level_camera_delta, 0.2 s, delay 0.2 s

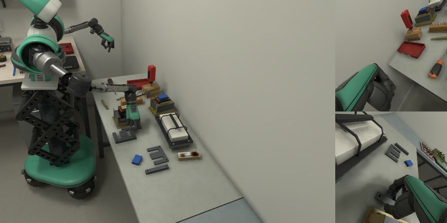R -109 980 1166, -3 100 7, 31 8 -95, 25, tips 15 27 125, 23 67 125, 6 67 125, -10 40 66, -21 39 59. L -377 810 1823, 0 100 1, -100 0 3, 0, tips 21 -44 81, 18 -47 124, 6 -44 75, -10 -40 66, -22 -39 59. Base. Camera 1005, 5 59 80, 100 -8 0

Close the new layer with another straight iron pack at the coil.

R500510500500500500501t500500500i501500500m500500500r500500500l500500499 L500500500t500500500i500499500m500500500r500500500l500500500 B500500500
